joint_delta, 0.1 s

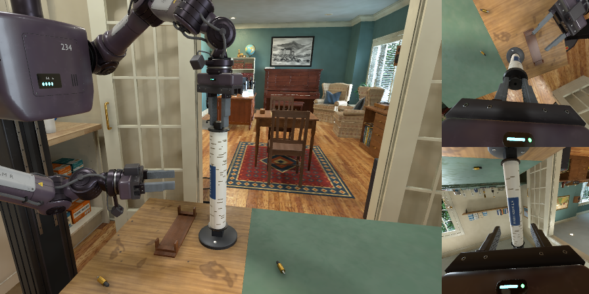R joints 52 38 -118 104 64 -18 47, 500 -11 197, 85 52 -1, -52 85 0, 65. L joints 123 -4 -138 58 -63 53 -137, 613 57 351, 0 0 -100, -95 30 0, 27. Torso joints 860. Base. Camera 842 -543 473, -34 90 -29, 94 35 1

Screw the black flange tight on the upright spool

L520495467527559520382493 B500500500
